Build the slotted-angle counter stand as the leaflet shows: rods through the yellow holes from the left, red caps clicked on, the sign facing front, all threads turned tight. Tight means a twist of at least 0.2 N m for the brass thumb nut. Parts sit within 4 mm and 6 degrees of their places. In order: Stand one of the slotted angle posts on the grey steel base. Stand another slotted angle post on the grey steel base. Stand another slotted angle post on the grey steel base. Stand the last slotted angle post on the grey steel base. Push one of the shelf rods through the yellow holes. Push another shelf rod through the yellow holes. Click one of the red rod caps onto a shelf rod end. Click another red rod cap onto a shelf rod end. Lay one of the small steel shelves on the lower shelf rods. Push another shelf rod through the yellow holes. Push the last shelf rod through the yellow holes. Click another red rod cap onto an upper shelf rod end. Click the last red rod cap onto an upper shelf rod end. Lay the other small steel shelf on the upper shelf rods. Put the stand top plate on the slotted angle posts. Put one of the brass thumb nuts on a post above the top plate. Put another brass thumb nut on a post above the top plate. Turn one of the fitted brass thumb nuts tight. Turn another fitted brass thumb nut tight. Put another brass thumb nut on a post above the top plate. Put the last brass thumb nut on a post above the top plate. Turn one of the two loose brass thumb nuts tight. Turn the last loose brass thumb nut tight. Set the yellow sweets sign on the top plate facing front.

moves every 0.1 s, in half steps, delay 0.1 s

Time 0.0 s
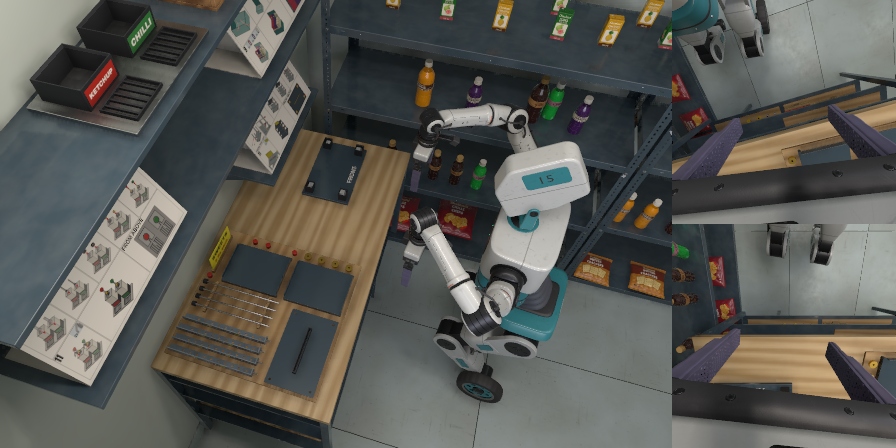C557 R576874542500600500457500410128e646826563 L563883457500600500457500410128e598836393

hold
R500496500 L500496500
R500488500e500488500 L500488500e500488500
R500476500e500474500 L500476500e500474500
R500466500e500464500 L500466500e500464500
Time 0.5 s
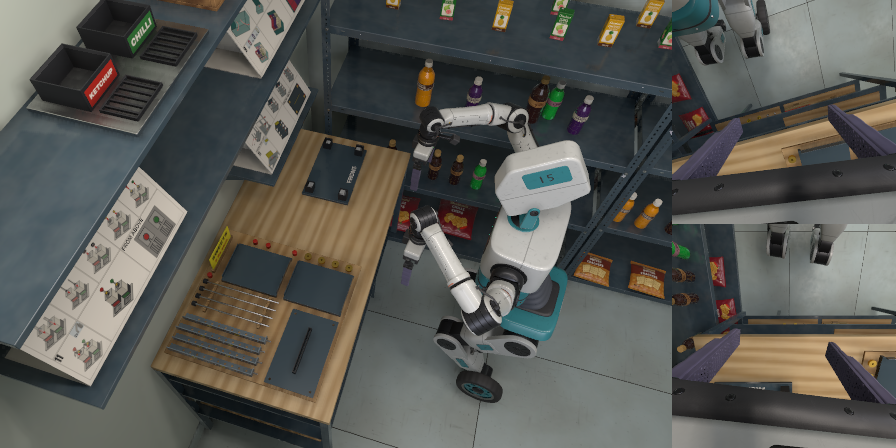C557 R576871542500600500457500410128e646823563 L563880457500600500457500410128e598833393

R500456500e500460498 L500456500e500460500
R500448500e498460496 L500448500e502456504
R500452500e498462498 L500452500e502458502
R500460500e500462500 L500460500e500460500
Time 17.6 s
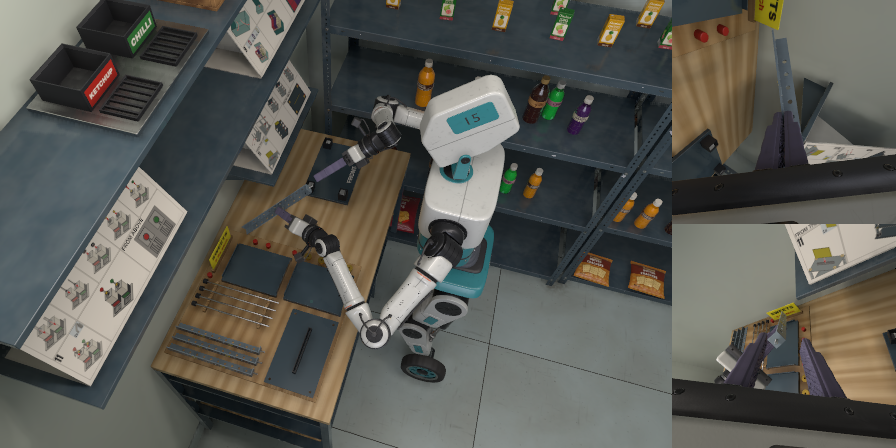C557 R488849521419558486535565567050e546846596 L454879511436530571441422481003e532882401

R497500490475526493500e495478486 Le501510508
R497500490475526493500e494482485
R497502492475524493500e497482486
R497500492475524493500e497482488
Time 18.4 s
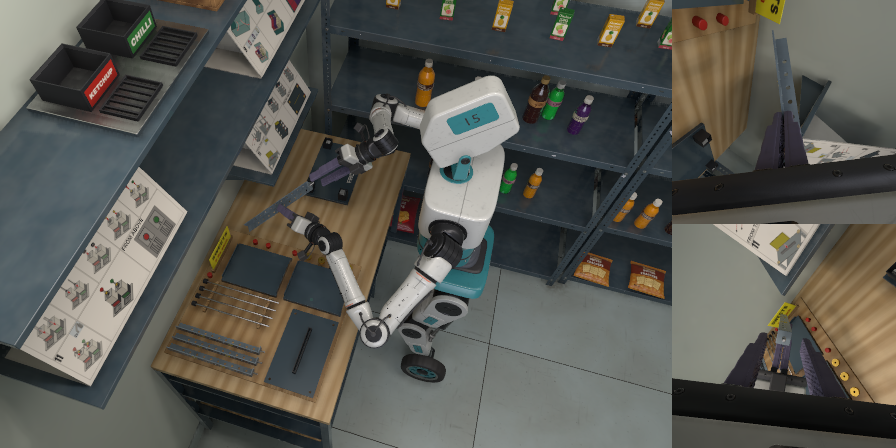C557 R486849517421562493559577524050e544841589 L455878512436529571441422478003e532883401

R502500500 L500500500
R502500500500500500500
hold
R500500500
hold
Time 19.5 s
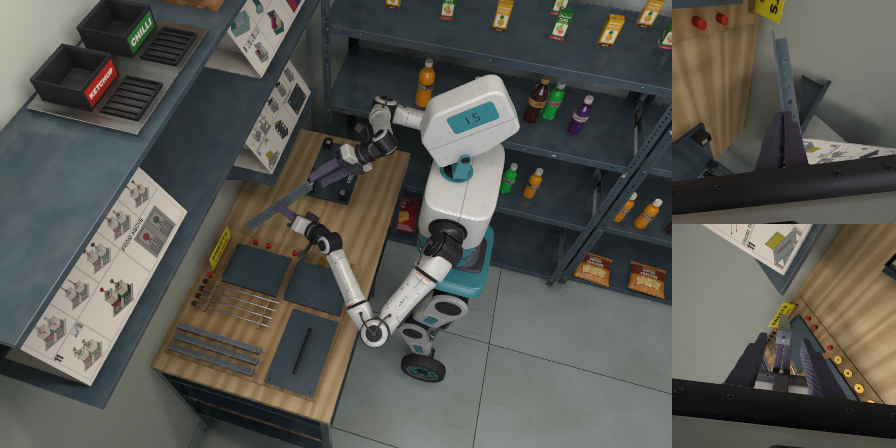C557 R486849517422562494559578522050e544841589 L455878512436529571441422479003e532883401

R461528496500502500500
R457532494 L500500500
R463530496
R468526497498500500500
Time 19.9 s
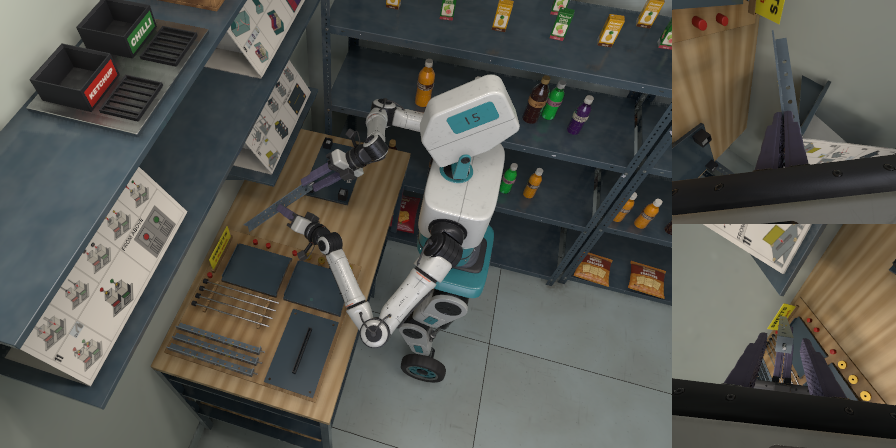C557 R478856517422562494559577522050e543845588 L455878512436529571441422479003e532883401

R470524497
R482514498
hold
hold
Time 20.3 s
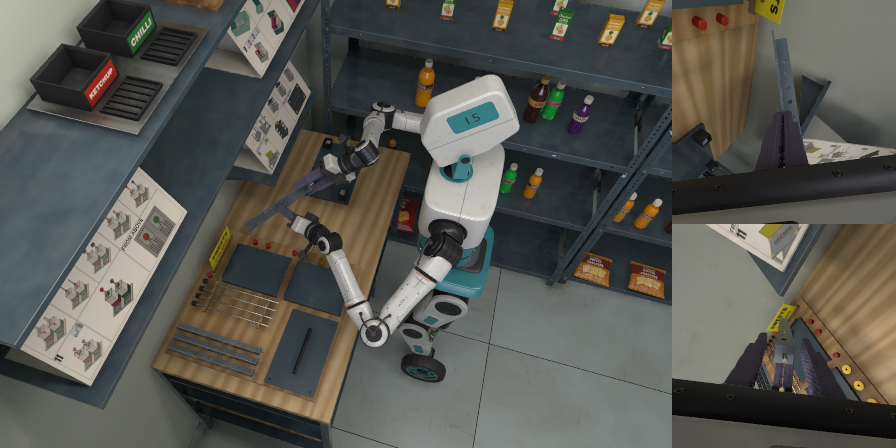C557 R474859516422562494560577521050e543847587 L455878512436529571441422479003e532883401

R500498502500500500460
R500500500500500500460
R500500500500500500460
R502500500500500500460
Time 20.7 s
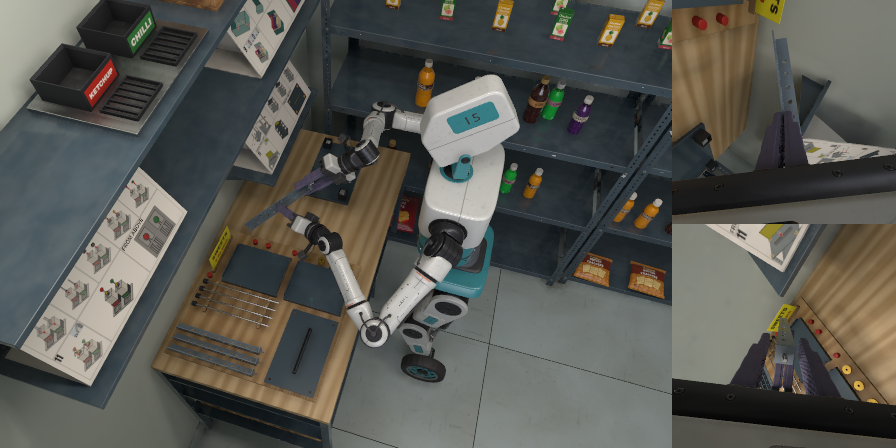C557 R474859516422562494560577521023e543847587 L455878512436529571441422478003e532883401

R500498500500500500476
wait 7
R502498500
hold
hold
hold
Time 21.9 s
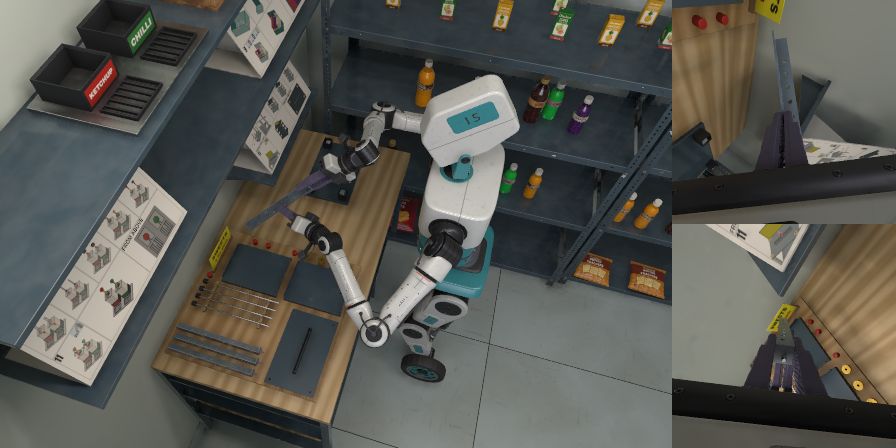C557 R474859516422562494560577521024e543847587 L455878512436530571440423479003e532883401

L500500500500500500519
hold
hold
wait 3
L509496491
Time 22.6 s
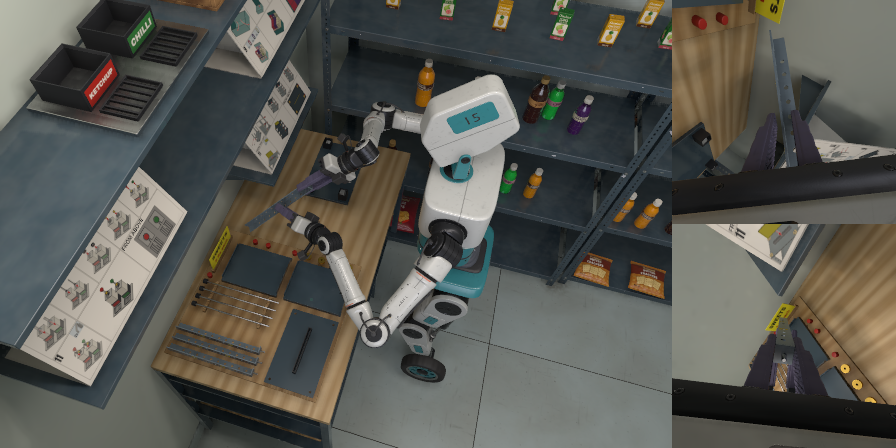C557 R474859516422563494560577522024e543847587 L455878512436529571440423478022e532883401

L523490473e522502480
L534486462e531498471
L536484460e534480458
L517496452504494496492e536482462
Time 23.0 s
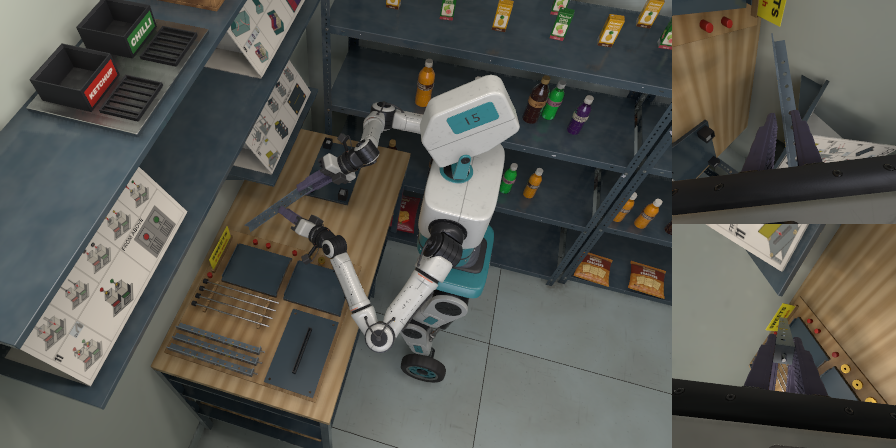C557 R474859516422563494560577522024e543847587 L460876506436529571440423478022e538881394

L483520431509484487500e544512477
R524498497 L459538416512476481500e548540493
R566498495502498500500 L450544411514474478500e542540500
R582494519507490493500 L452544410514472478500e534524496
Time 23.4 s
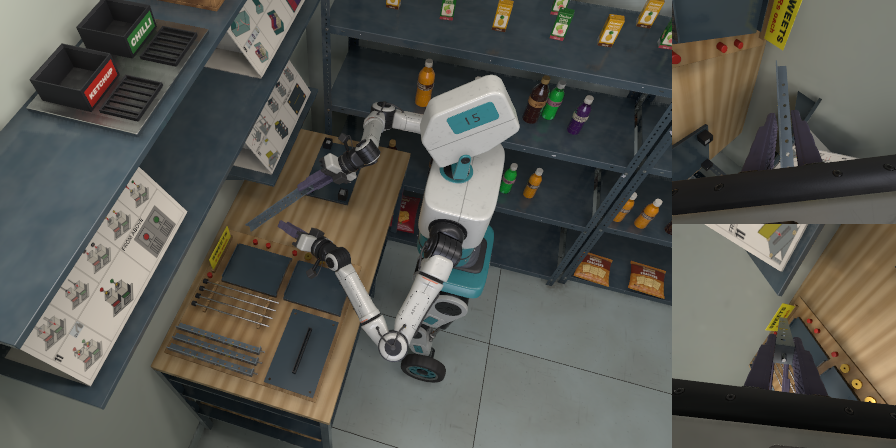C557 R478859516423563494560577522024e543847588 L456881490431532565436431465017e548886391

R565492562513480487500 L453542412514472478500e529528505
R542492596514476482500 L453542412514474478500e523528508
R527492608516476482500 L453544412514474478500e516516502
R521492608518474482500e551490583 L454544410514474478500e508506501
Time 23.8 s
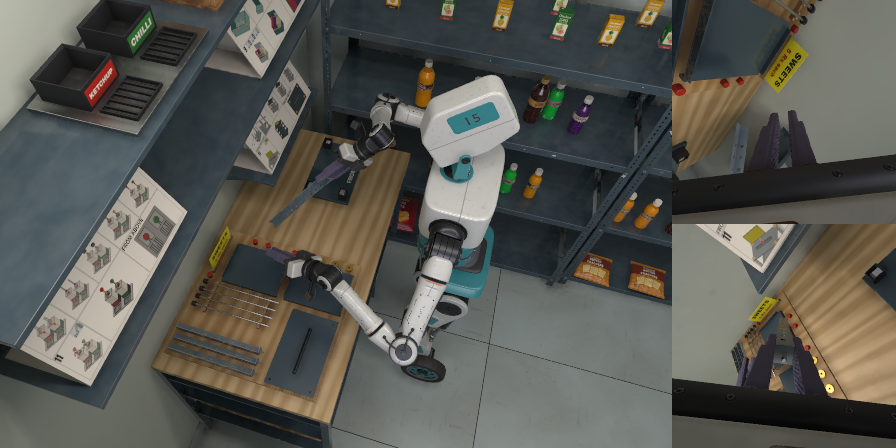C557 R491858531432573489565566538024e550846604 L445890470425538554435448445014e553890391

R517490609518474482500e559472582 L454544410514474478500e502502502
R514490611516476482500e558472572 L455544412514472478500e496500502
R510490612516476484500 L455542412514472478500
R508490610516476484500e547482545 L454542410512474479500
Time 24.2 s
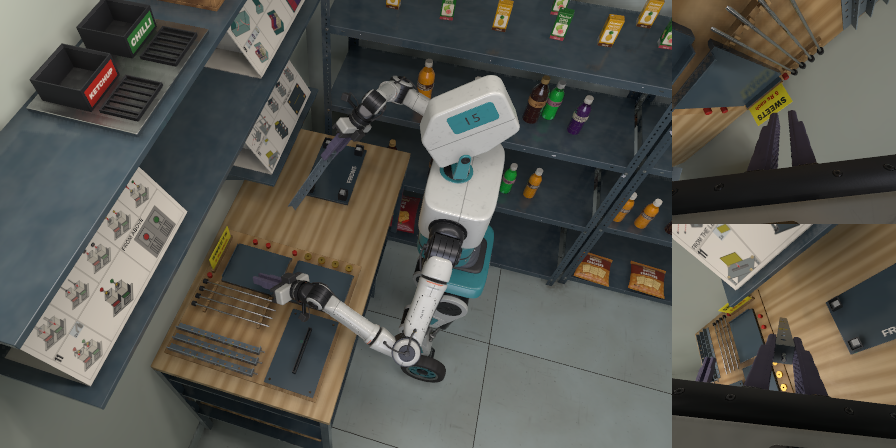C557 R495856555448584486564549559024e562842619 L435900450422545543440466428014e553890391

R505492608516476484500e546470539 L456544410512474479500
R501490608516476484500e541462530 L456544410514474478500
R500490611516476484500e536456520 L457544412514474478500
R496490611516476484500e525456509 L457544412514474478500
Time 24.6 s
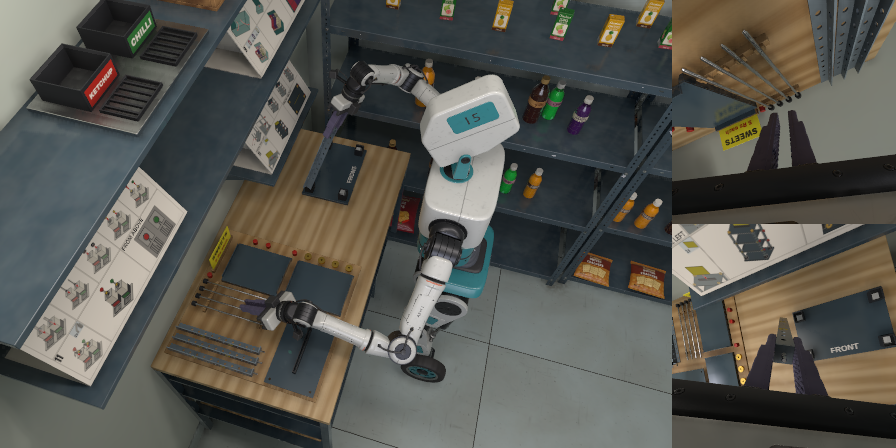C557 R496855579463592488557532576024e571833625 L425910430423554533451484414014e548889394

R493490609516476484500e520454502 L459544412512472479500
R491490610516476484500e509450491 L464536423510476481500
R490488612516476484500e498452480 L476526446507484487500
R489488610516476484500e485458469 L487516469503490494500
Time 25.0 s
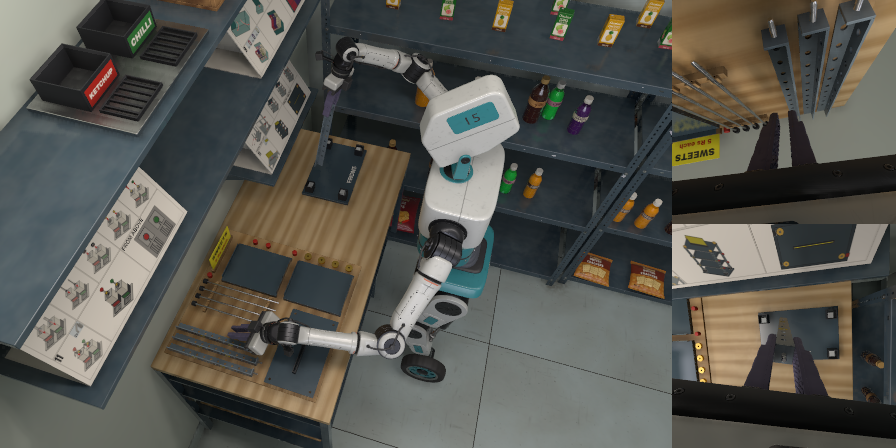C557 R495853604479598494545515588024e572823623 L416919413427563526466499406014e539887398

R489488608517478486500e472470461
R492498591515480488500e470480461
R494516561511486491500
R495520533508492495500
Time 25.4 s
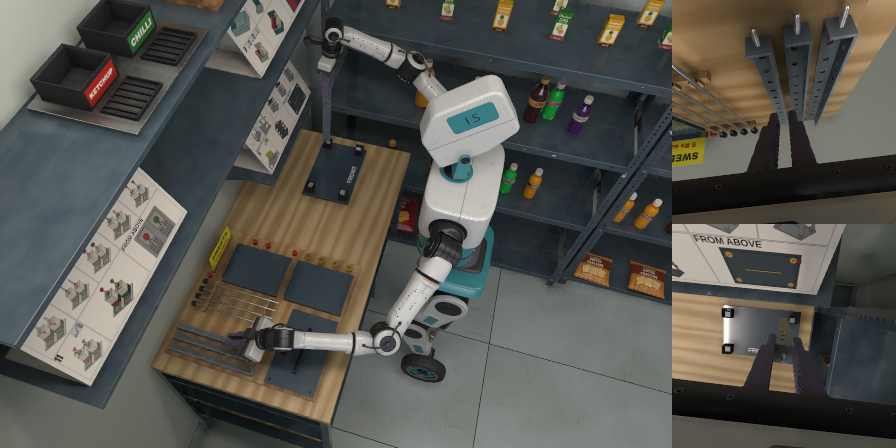C557 R493852626491600501531502595024e566818615 L415920411427564524469500405014e539887398

R497512512
hold
hold
hold
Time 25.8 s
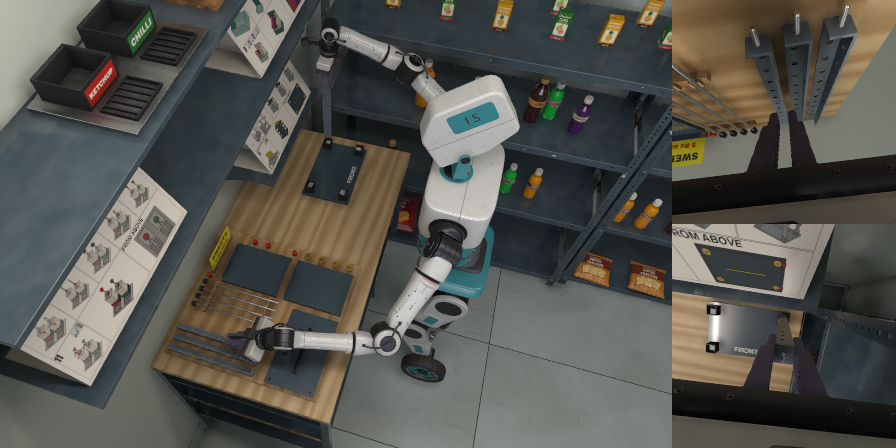C557 R493855629492600503529499596024e566819615 L415920411427564524469500405014e539887398

hold
R500500498 L500500498
hold
L498500498
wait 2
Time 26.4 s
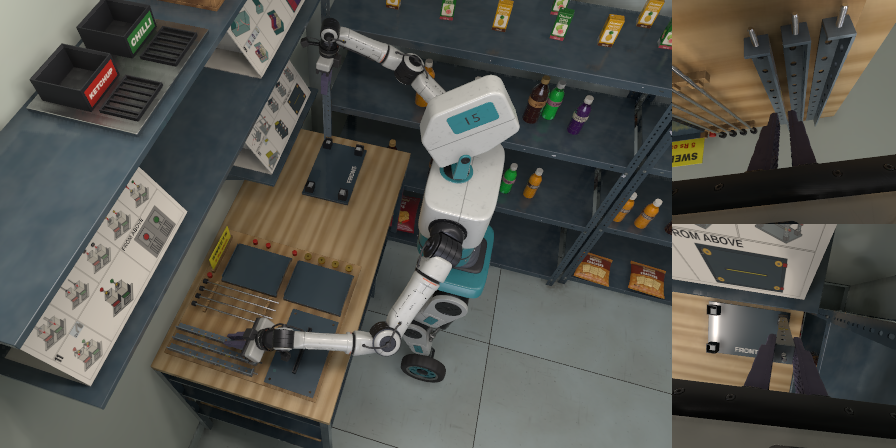C557 R493855629492600503529499596024e566819615 L415920410427564524469500405014e538887398

hold
R500506498
R500514496
R500516498
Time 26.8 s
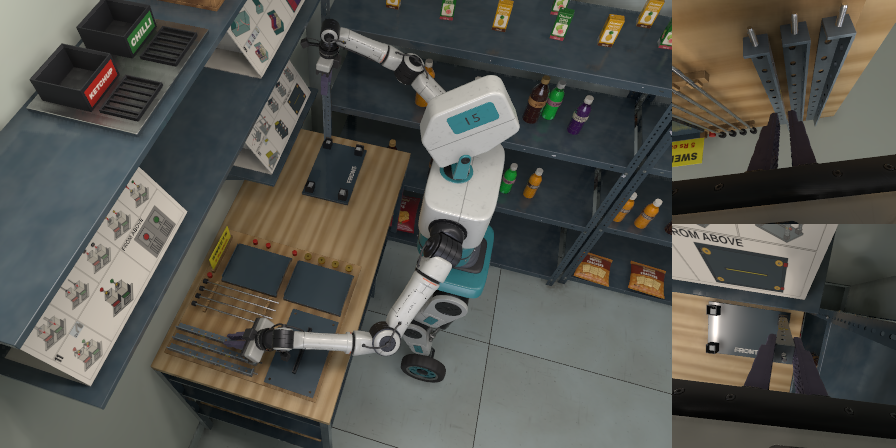C557 R493857628492600503529499596024e566820616 L415920410427564524469500405014e538887398

R500512500
R502510500
R502512500
R500520500
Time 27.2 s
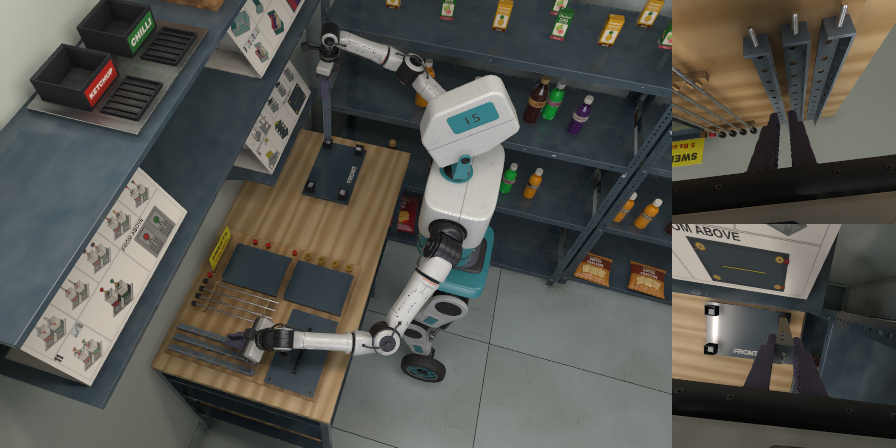C557 R493860628492600503529499596024e567822618 L415920410427564524469500405014e538887398

R500528500
R500530500
R502528500
R502516500
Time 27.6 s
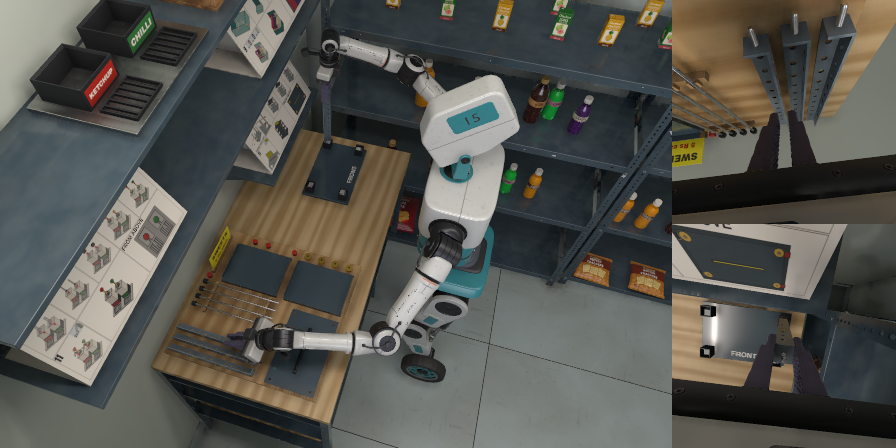C557 R493867628492600503529499596024e569825621 L415920410427564524469500405014e538887398

hold
hold
R498506500500500498516 L500500502490512503500
L502498502479524506500
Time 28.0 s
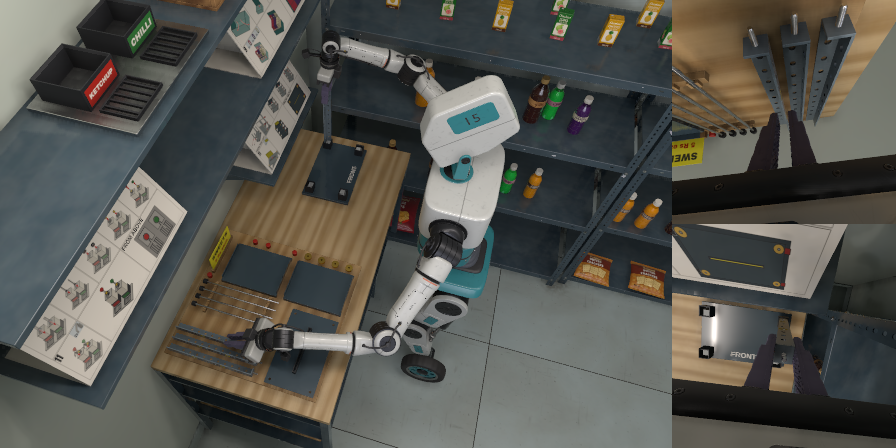C557 R493867628492600503529499596024e569825621 L415920410427564525465497406014e538886398

L502498500475528507500
L500500502477528506500
L500500502477528508500
R502496500 L502500500475528509500
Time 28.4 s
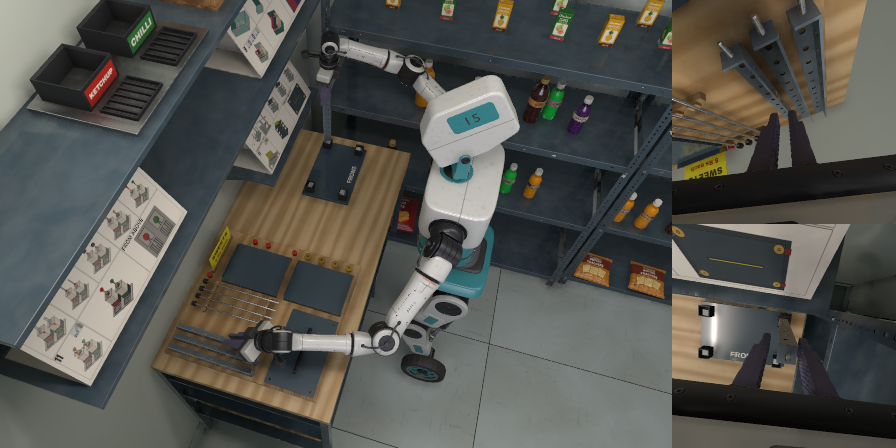C557 R493868628492600503529499596040e568826621 L415920411429565528447477418014e537885398

R502476498 L502498500477528508500
R500454500 L502498502477526506500
R500444500 L502500500475526507500
R500448498 L502498500475528509500
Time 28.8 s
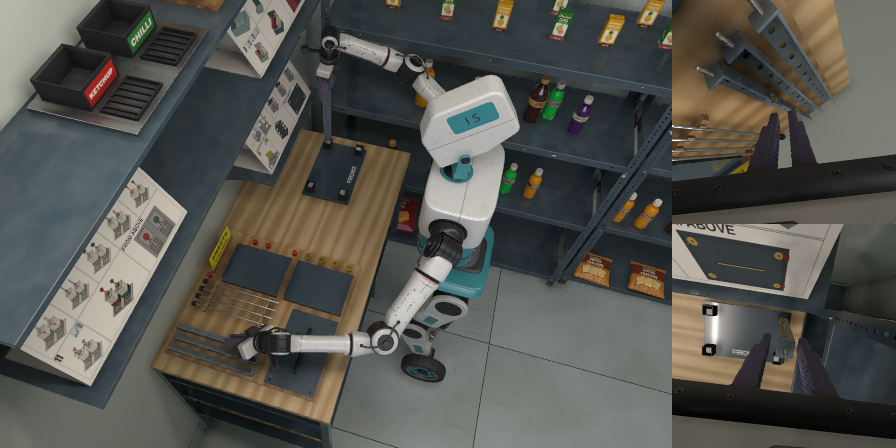C557 R493859628492600503529500596040e567821617 L415920411431566530433460437014e536883397

R500468500 L502498502477528508500
R500490500500500500500 L502500502477528506500
L502500500477528506500
L502498500477528508500
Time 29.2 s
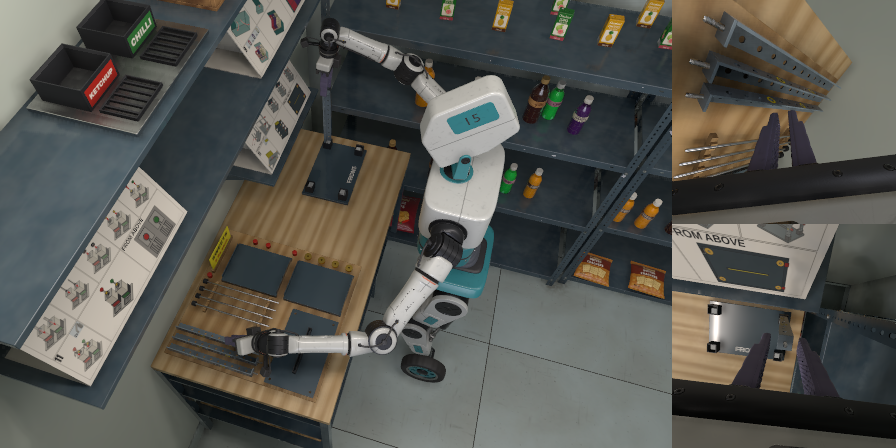C557 R493855628492600503529500596040e565819615 L416919411434568533425446462014e534881397

L502500500477528508500
L502500500475526509500
L502500502475526507500
L500498500477528506500
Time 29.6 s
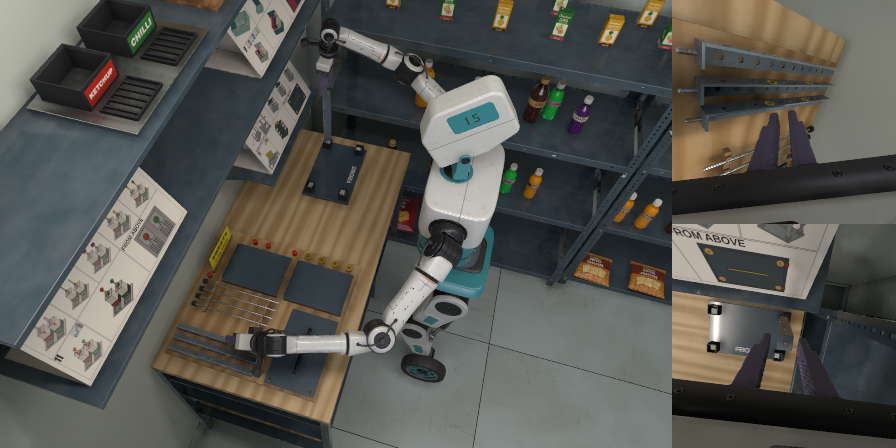C557 R493855628492600503529500596040e565819615 L416919411437570533423436490014e533879398

L500500498477528508500
L502500500477528508500
L504500500477528506500
L502498500475526509500
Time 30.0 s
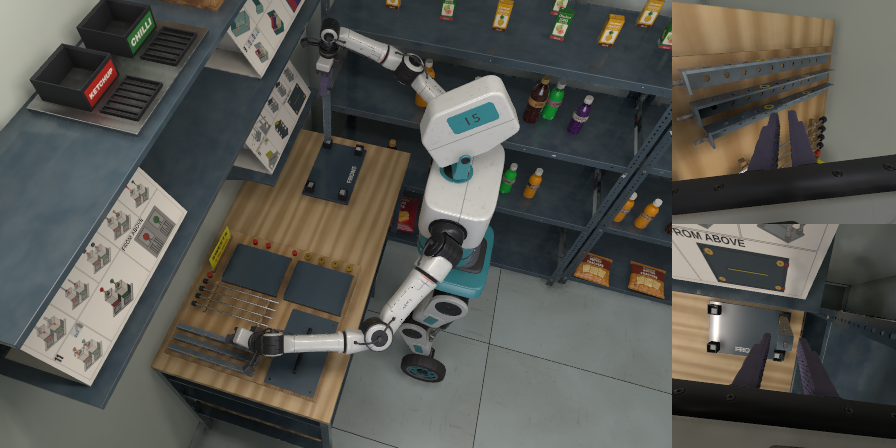C557 R493855628492600503529500596040e565819615 L417919411440573534428433518014e531877398

L502500500475526509500
L502500500477528506500
L502498498477528506500
L502500500477528508500
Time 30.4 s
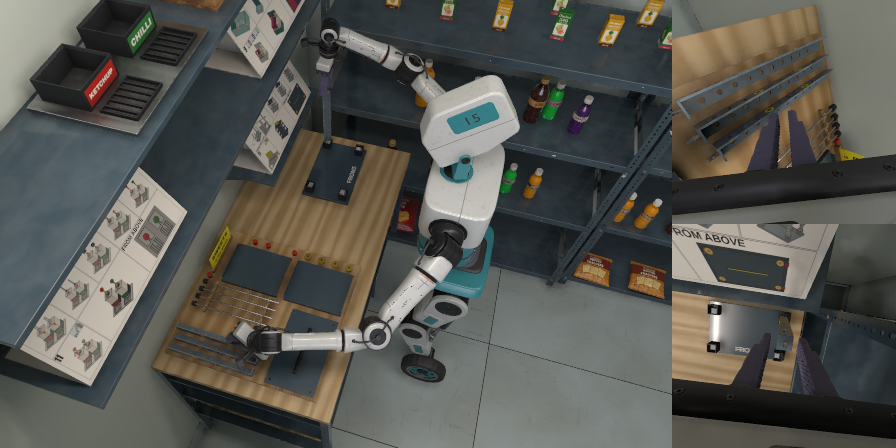C557 R493855628492600503529500596040e565819615 L417919411443575532439435545014e530876399

L502500498477528508500
L502500498475526507500
L502500500475526507500
L500498500477528508500
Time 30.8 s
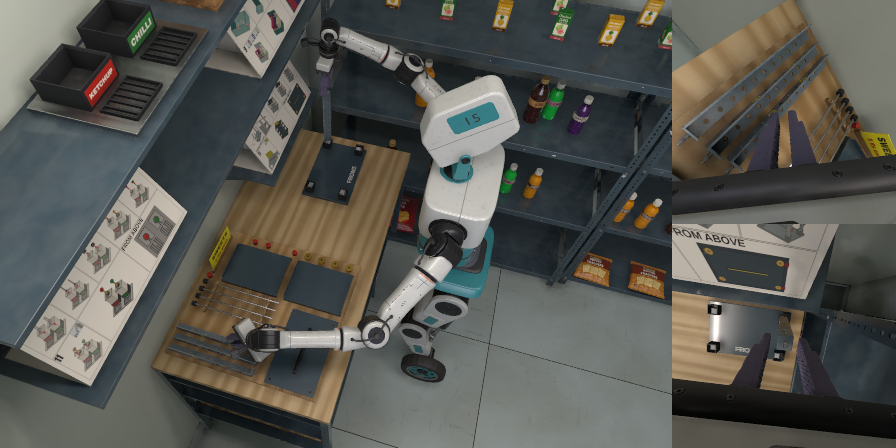C557 R493855628492600503529500596040e565819615 L418919411445578530455442568014e529874399

L500500498477528508500
L502500498477528508500
L502498500477528508500
L500498500477528506500
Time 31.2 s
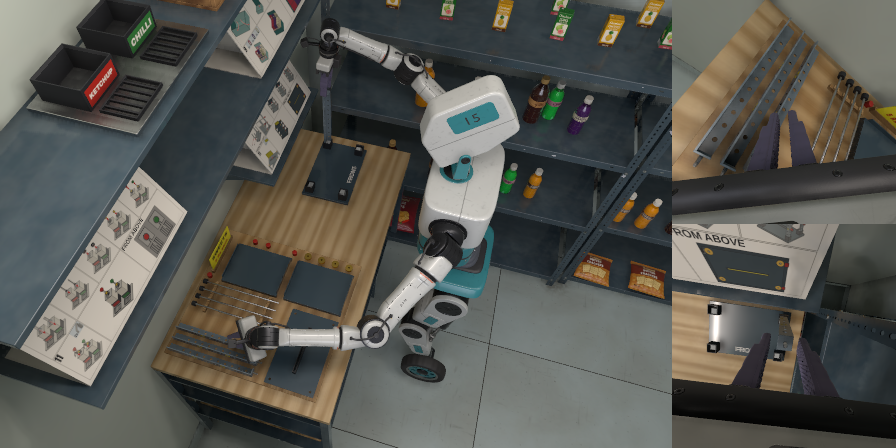C557 R493855628492600503529500596040e565819615 L418919410446579527476454586014e529873398

L500498500477526506500
L502500500477526508500
L502500498475528509500
L500500496475528509500
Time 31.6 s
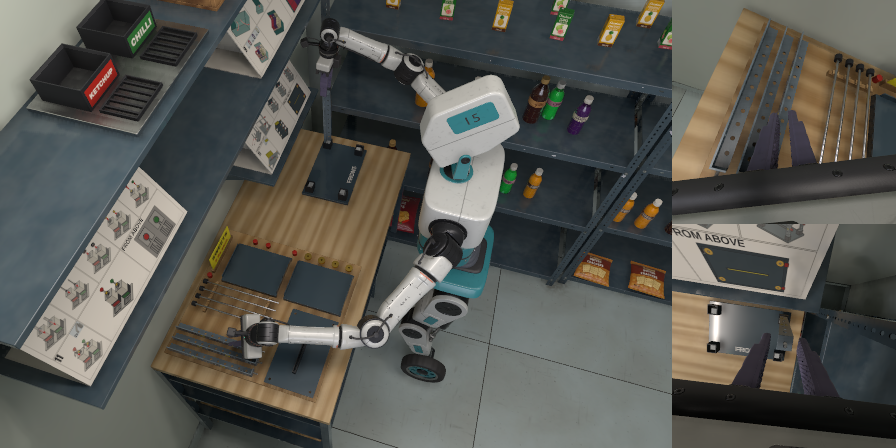C557 R493855628492600503529500596040e565819615 L418919410446581523498471596014e529872398

L500498498477528506500
L502498500477528506500
L500498498477526508500
L500500498477526508500
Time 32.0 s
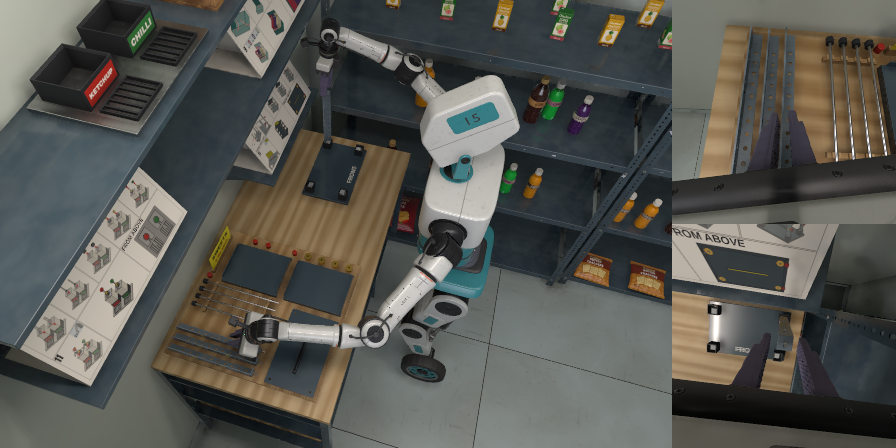C557 R493855628492600503529500596040e565819615 L418918409446582520520490597014e529872397

L502500500483520506500
L502500500490512503500
L500500498496506500500
L500500500498502500500
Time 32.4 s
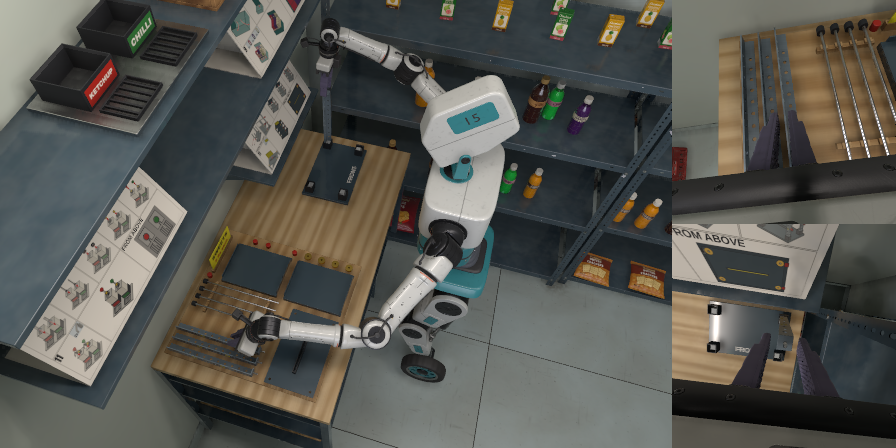C557 R493855628492600503529500596040e565819615 L418918409445582518531500595014e530871397

hold
L500500500
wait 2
R500500502
hold
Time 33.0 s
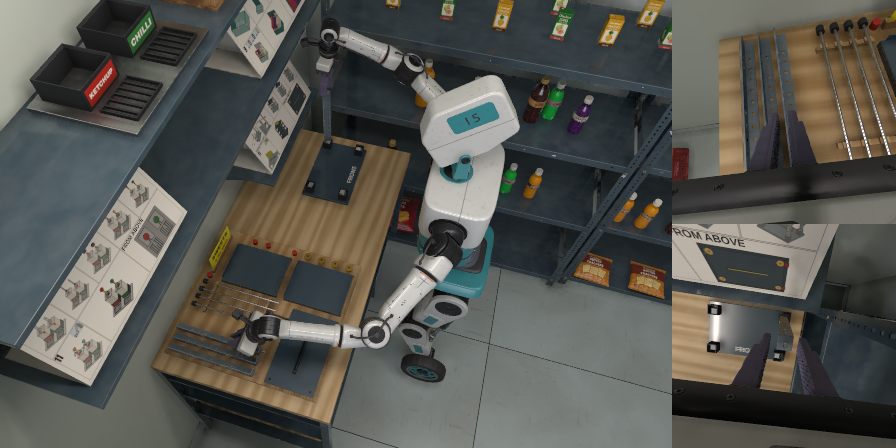C557 R493855628492600503529500596040e565819615 L418918409445582518531500595014e530871397

hold
hold
L486522503
L473542509
R498500500 L471544511
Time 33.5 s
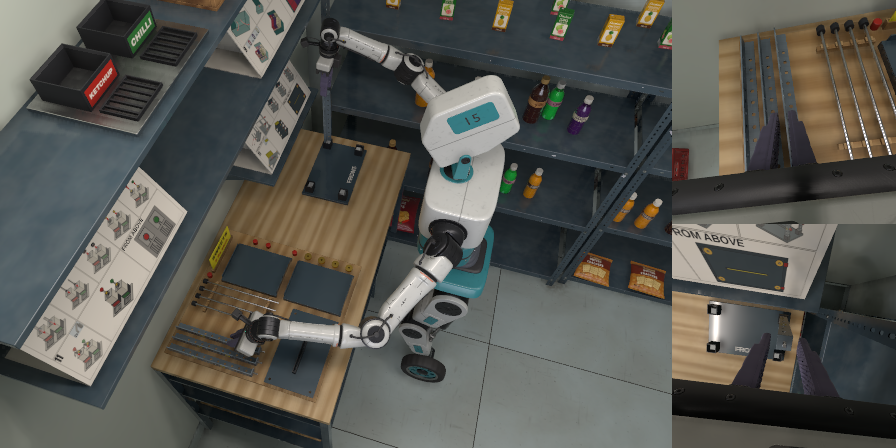C557 R493855628492600503529500596040e565819615 L416922410446582518531500595014e527873400

L475536509
L479528506
L485526506
L490516503
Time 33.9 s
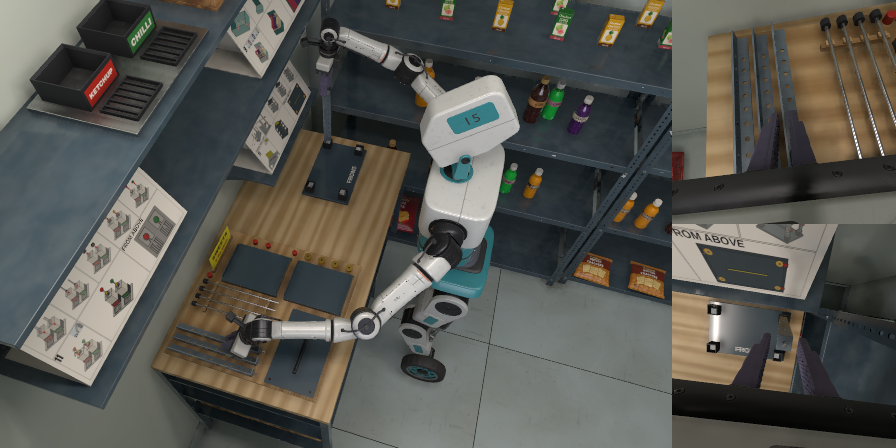C557 R493855628492600503529500596040e565819615 L411929412446582518531500595014e522874407

hold
hold
L500498500500500500486
L500500500
hold
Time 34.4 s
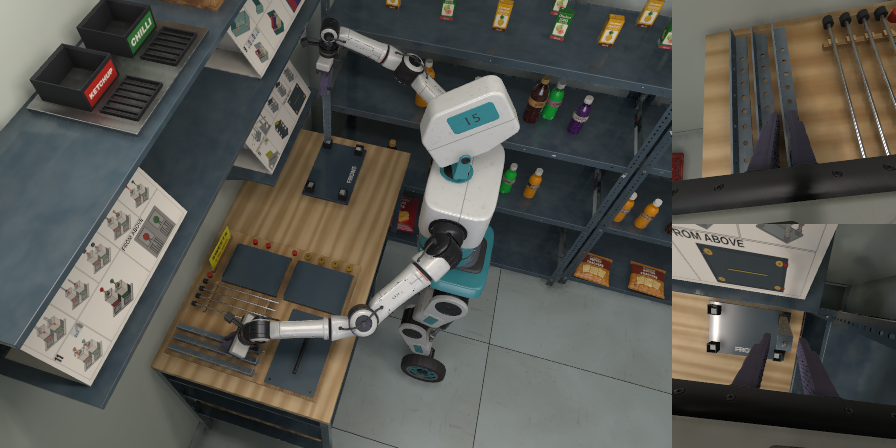C557 R493855628492600503529500596040e565819615 L410930412446582518531500595014e522874407

hold
hold
L500500500
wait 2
R502476466499516506500 L500464500
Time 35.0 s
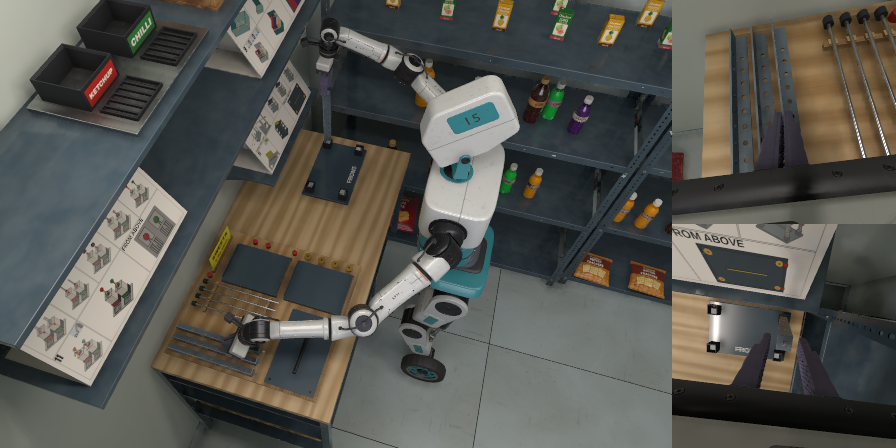C557 R493855628492600503529500596040e565819615 L410931412446582518531500595003e522874407

R505454429499530512500 L502430502
R509452417499534512500e527472509 L512416515506494497500e504482485
R508462419497536512500e526464501 L526426535511488493500
R506474421495536513500e524468499 L539442560515484488500
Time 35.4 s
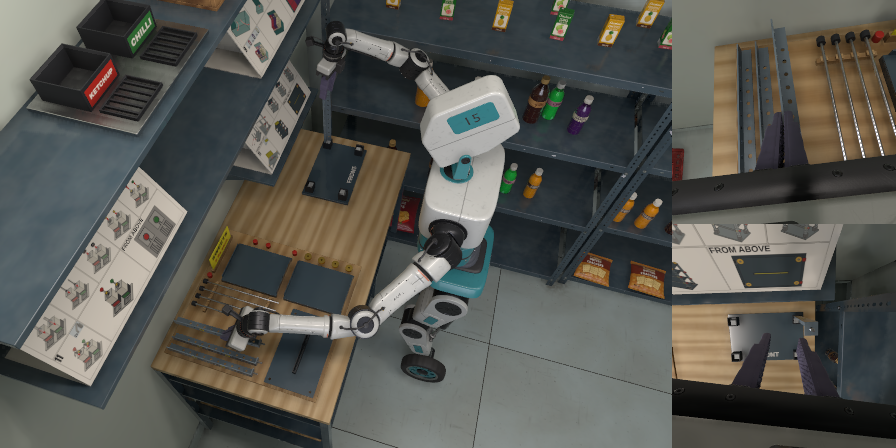C557 R494846611484598505552504585040e571813617 L413915416448583518526496596003e523871404

R508478421495536513500 L552456577521478486500
R508480419495536513500 L559464584522476484500
R508482419495534513510 L559466584524476481500
R508484419497534512500 L558466588524476481500
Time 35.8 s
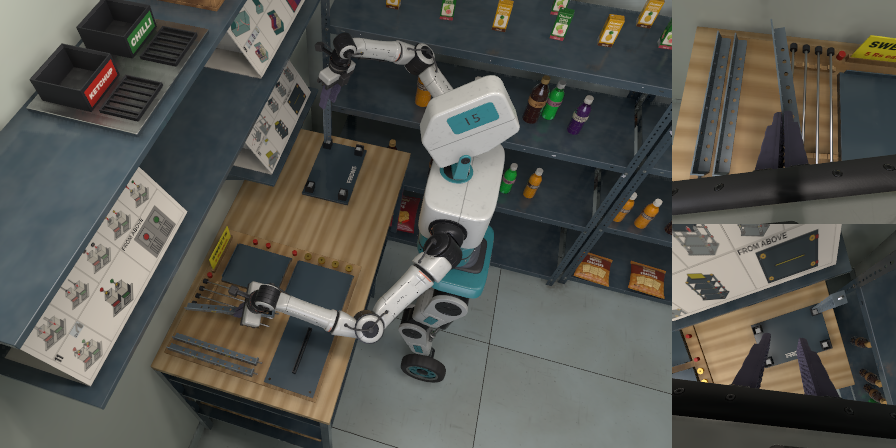C557 R495841593476597509572512568040e573809616 L425907433455586522507479597003e525871401

R508484419497536512500 L560464588524476481500
R508484419495536513500 L560464588524476481500
R508484421495536513500 L560464588524476481500
R508486421497536512500 L560464590524476481500
